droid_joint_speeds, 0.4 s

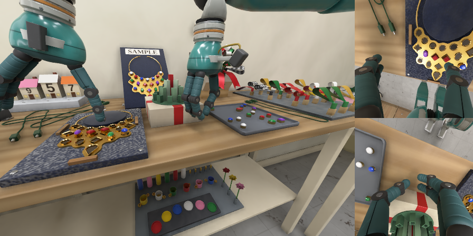R joints 91 62 -64 111 89 -91 -45, 458 -166 906, 0 0 -100, -41 91 0, 14, tips 0 -16 146, 12 15 147, -12 15 147. L joints 118 51 -93 101 -81 90 -15, 474 133 933, 0 26 -97, 2 -97 -26, 126, tips 0 75 146, 12 -74 147, -12 -74 147. Torso joints 436. Base. Head -16 23. Camera 193 -26 1009, 89 -26 -38, -28 -96 0

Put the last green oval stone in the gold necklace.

[-0.25, 0.64, 0.08, 0.13, 0.10, 0.16, -0.84, 0.89, 0.000, 0.000, 0.000, 0.000, 0.000, 0.000, 0.000, 0.000, 0.000, 0.00, 0.00, 0.00, -0.01, 0.00, 0.00, 0.00, 0.00, 0.000, 0.000, 0.000, 0.000, 0.000, 0.000, 0.000, 0.000, 0.000, 0.000, 0.000, 0.000, 0.000, 0.00, 0.00]
